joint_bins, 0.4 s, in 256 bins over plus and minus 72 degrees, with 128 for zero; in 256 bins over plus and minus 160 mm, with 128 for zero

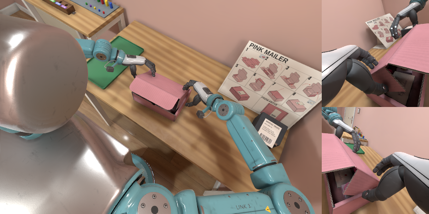R joints 73 57 -83 105 104 -26 -8, 490 -125 934, -8 48 -87, 73 63 28, 57, tips 16 12 125, 20 83 125, 4 84 125. L joints 62 54 -75 112 65 -26 29, 480 92 917, -1 -49 -87, -81 52 -28, 57, tips 15 -10 125, 22 -82 126, 4 -83 126. Torso joints 302. Base. Camera 112 -226 1553, 39 24 -89, 56 -83 2

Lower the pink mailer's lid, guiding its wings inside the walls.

129 148 136 156 130 134 136 160 127 127 128 128 129 128 128 128 128 128 128 128 128 128 128 128 107 128 126 128 128 129 128 128 128 128 128 128 128 128
